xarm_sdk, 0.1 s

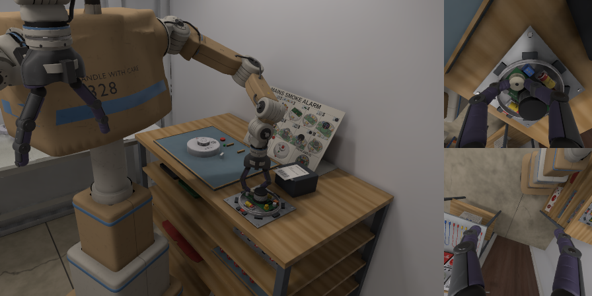R 291 -288 464, 0 0 -100, 0 100 0, 126, tips 0 -74 146, 0 74 147. L 333 354 38, 0 0 -100, 90 43 0, 20, tips 0 17 145, 0 -20 146. Base. Camera 761 -565 707, -47 76 -45, 83 55 5
right.set_servo_cartesian([291.4, -288.1, 463.7, 180.0, -0.1, 179.9])
right.set_gripper_position(850)
right.move_thumb(0.0, -74.4, 146.1)
right.move_index(0.0, 73.7, 146.7)
left.set_servo_cartesian([333.0, 354.4, 38.2, 180.0, 0.1, 115.5])
left.set_gripper_position(137)
left.move_thumb(0.0, 17.1, 145.0)
left.move_index(0.0, -19.9, 145.7)
base.move(0.0, 0.0, 0.0)

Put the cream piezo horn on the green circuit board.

right.set_servo_cartesian([290.9, -288.4, 463.8, 179.9, -0.1, 179.9])
right.move_index(0.0, 73.6, 146.8)
left.set_servo_cartesian([332.6, 354.4, 38.7, 179.9, 0.1, 115.5])
left.set_gripper_position(0)
left.move_thumb(0.0, 10.1, 142.0)
left.move_index(0.0, -7.8, 141.2)
